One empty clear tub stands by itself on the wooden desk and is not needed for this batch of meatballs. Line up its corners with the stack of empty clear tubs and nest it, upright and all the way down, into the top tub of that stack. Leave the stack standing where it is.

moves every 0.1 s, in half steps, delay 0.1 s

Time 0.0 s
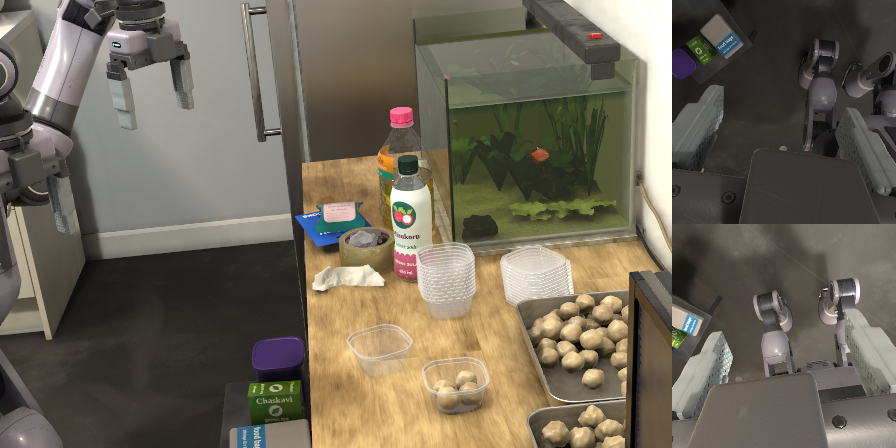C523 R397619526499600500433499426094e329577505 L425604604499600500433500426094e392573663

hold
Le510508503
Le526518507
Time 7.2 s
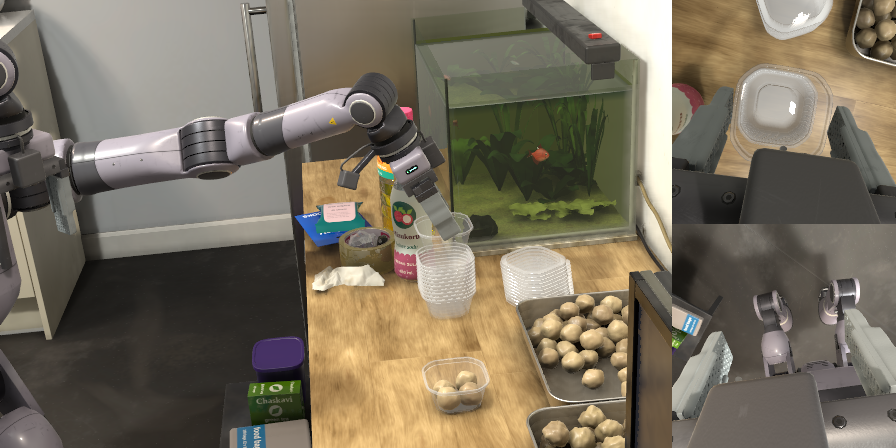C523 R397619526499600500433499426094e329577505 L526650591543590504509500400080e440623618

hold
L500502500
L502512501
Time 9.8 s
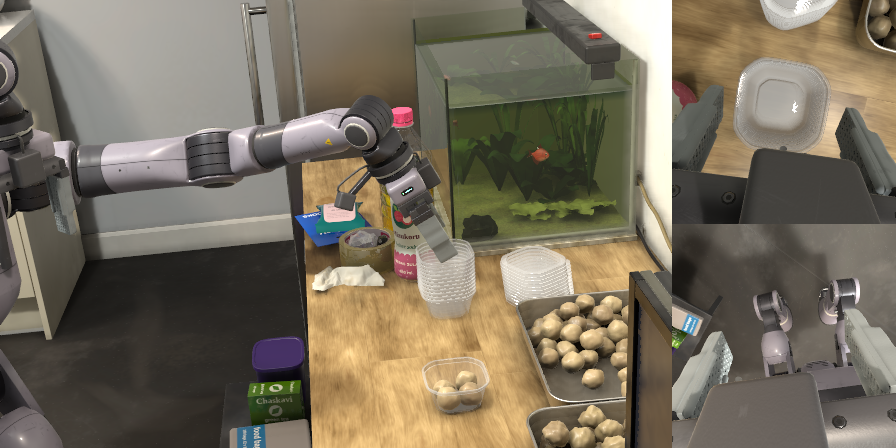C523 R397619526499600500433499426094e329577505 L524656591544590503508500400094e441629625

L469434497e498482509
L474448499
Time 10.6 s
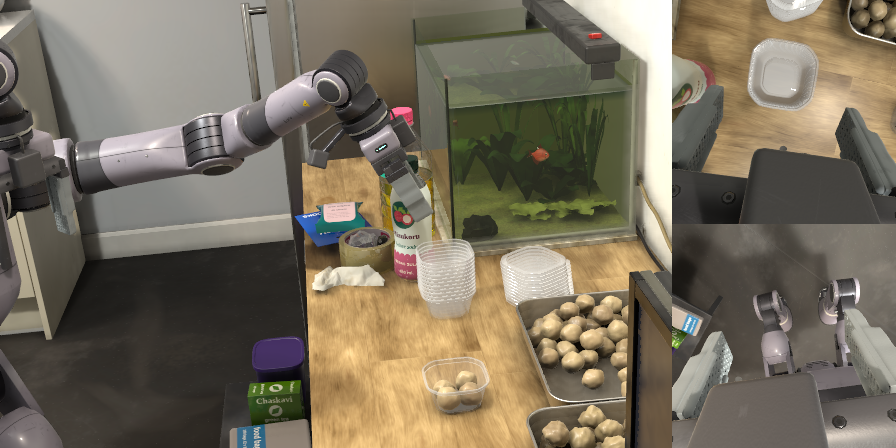C523 R397619526499600500433499426094e329577505 L517641590544590504508500400094e440624627

hold
hold
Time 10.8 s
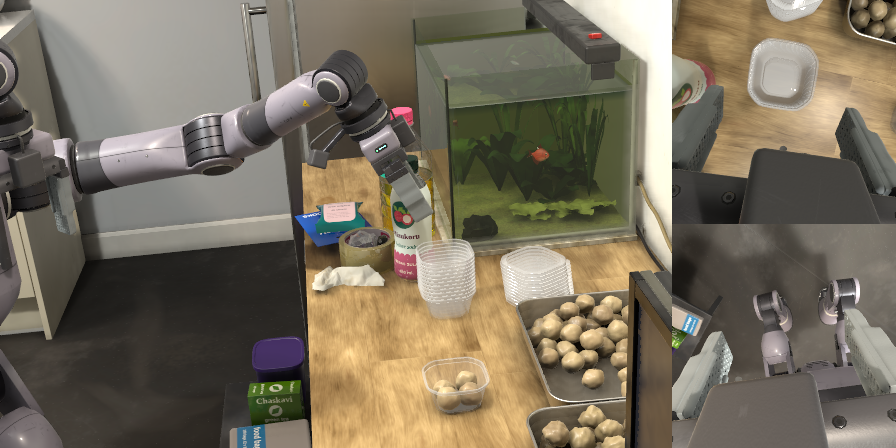C523 R397619526499600500433499426094e329577505 L517641590544590504508500400094e440624627

hold
hold
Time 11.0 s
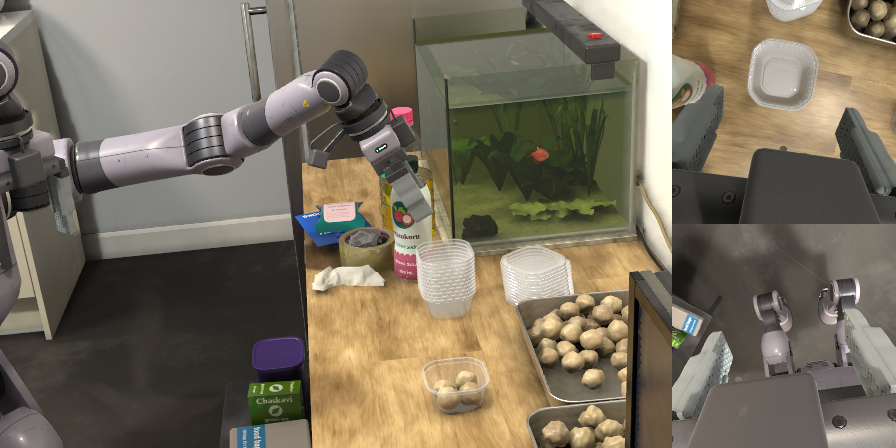C523 R397619526499600500433499426094e329577505 L517641590544590504508500400094e440624627

hold
hold
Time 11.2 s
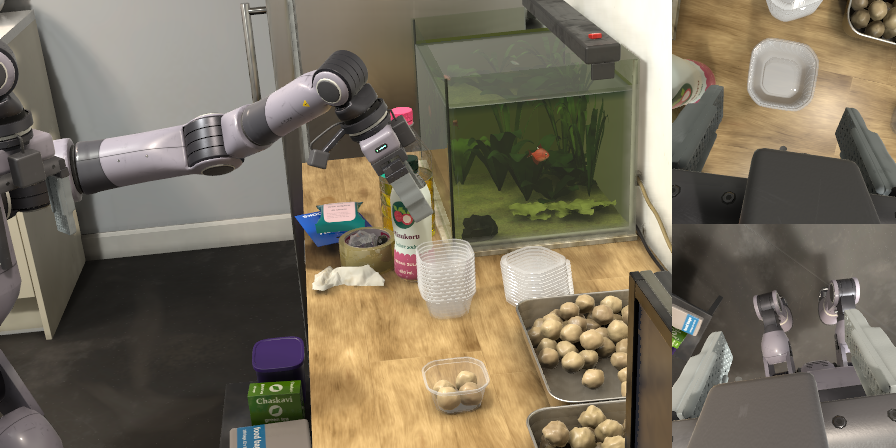C523 R397619526499600500433499426094e329577505 L517641590544590504508500400094e440624627

done
